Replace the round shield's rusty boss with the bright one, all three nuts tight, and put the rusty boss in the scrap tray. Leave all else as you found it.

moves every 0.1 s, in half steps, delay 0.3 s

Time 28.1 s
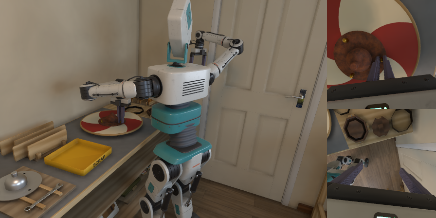C520 R565583688500600500574500567128e618529636 L434662611500600500599500488012e404590542

L500500500500384500500
L500500500500384500500
L500500500500384500500
L500500500500384500500
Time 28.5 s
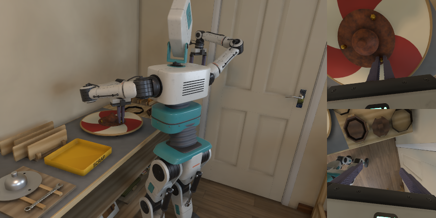C520 R565583688500600500574500567128e618529636 L434662611500600500580500560012e405592542

L500500500500384500500
L500500500500384500500
L500500500500384500500
L500500500500394500510
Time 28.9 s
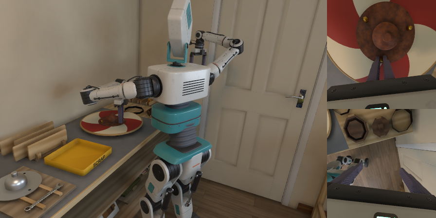C520 R565583688500600500574500567128e618529636 L434662611500600500505500600012e406594541

L500500500500434500508
L500500500500476500500
hold
L500500500500500500500
